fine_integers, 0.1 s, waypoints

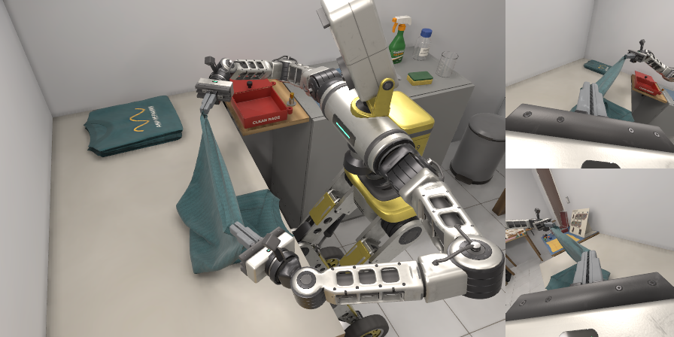R 435 -261 1062, 56 82 -10, 82 -57 0, 2. L 488 211 1063, 37 -92 -11, -93 -37 0, 2. Base. Camera 637 738 1748, -24 -69 -68, -94 34 -1
43503,-26077,106164,-17318,-9105,-15630,196,48755,21107,106279,15767,-10666,14168,249,0,0,0

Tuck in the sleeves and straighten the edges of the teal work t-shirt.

43530,-26034,106207,-17395,-9115,-15660,107,48755,21107,106279,15785,-10661,14180,267,1616,0,0
